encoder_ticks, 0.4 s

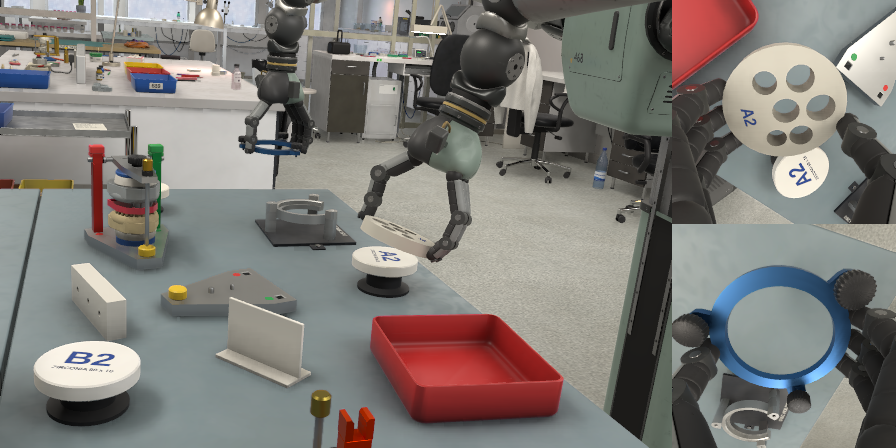R joints 109 28 -127 72 -68 24 -77, 643 -273 976, 1 0 -100, -86 -50 0, 102, tips 0 -63 145, 23 54 146, 0 57 147, -23 50 147. L joints 118 65 -123 124 -68 -16 -67, 516 341 987, 38 6 -92, 79 -54 29, 87, tips 0 53 145, 23 -51 147, 0 -52 147, -23 -41 147. Torso joints 761. Base. Camera 737 1217 1241, -15 -95 -27, -99 13 8
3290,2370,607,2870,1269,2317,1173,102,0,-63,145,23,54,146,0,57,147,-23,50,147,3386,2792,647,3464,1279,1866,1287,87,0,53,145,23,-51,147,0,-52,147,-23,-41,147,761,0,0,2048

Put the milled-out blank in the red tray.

3290,2370,607,2871,1269,2317,1173,87,0,-29,145,23,35,146,0,38,148,-23,31,146,3409,2845,645,3248,1167,2094,964,72,0,17,140,23,-31,146,0,-32,146,-23,-22,144,761,0,0,2048
